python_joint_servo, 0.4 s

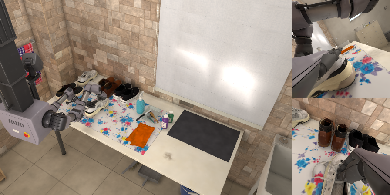R joints 47 -14 56 -11 -76 34, 701 -122 833, -10 30 -95, 92 -35 -20, 0, tips 14 42 125, 21 50 125, 5 44 66, -12 41 58, -27 38 54. L joints 37 -13 61 56 -91 -73, 553 -58 787, -12 -48 -87, -5 87 -48, 33, tips 56 -103 75, 31 -149 89, 5 -153 102, -20 -145 97, -44 -121 86. Torso joints 370. Base. Camera -801 -1124 2333, 73 25 -64, 35 -94 2
right.servo_j([0.822, -0.238, 0.982, -0.200, -1.326, 0.600])
right.gripper.move(0.000)
right.move_thumb(0.014, 0.042, 0.125)
right.move_index(0.021, 0.050, 0.125)
right.move_middle(0.005, 0.044, 0.066)
right.move_ring(-0.012, 0.041, 0.058)
right.move_little(-0.027, 0.038, 0.054)
left.servo_j([0.643, -0.233, 1.067, 0.969, -1.596, -1.269])
left.gripper.move(0.033)
left.move_thumb(0.056, -0.103, 0.075)
left.move_index(0.031, -0.149, 0.089)
left.move_middle(0.005, -0.153, 0.102)
left.move_ring(-0.020, -0.145, 0.097)
left.move_little(-0.044, -0.121, 0.086)
torso.move(0.370)
base.move(0.000, 0.000, 0.000)

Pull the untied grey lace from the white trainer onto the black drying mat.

right.servo_j([0.834, -0.235, 1.007, -0.160, -1.357, 0.565])
right.move_thumb(0.016, 0.051, 0.121)
right.move_index(0.020, 0.041, 0.122)
right.move_middle(0.005, 0.045, 0.064)
right.move_ring(-0.011, 0.041, 0.057)
right.move_little(-0.027, 0.039, 0.053)
left.servo_j([0.650, -0.244, 1.032, 0.916, -1.612, -1.260])
left.gripper.move(0.029)
left.move_thumb(0.051, -0.105, 0.074)
left.move_index(0.024, -0.147, 0.090)
left.move_middle(0.005, -0.153, 0.103)
left.move_ring(-0.012, -0.131, 0.110)
left.move_little(-0.042, -0.120, 0.088)
torso.move(0.369)
